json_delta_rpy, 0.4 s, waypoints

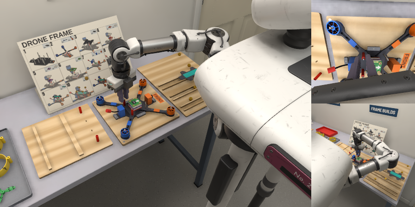R 660 147 68, -1 0 -100, 26 -97 0, 17. Base. Camera -48 486 800, 58 -41 -70, -56 -83 2

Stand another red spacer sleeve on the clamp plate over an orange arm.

{"arm": {"position": {"x": 32.0, "y": 74.6, "z": 32.9}, "rotation": {"roll": -0.1, "pitch": -0.5, "yaw": -7.7}}}
